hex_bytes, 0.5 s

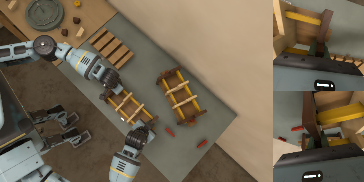R 74 1036 70, 38 84 39, -72 0 70, 16. L -119 1034 260, 1 100 0, -72 0 69, 16. Base. Camera 1137, 0 97 23, 100 0 0

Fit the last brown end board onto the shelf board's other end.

7FD8118027F7810804B5A7FC7FA8007F880B806FF97FE804801
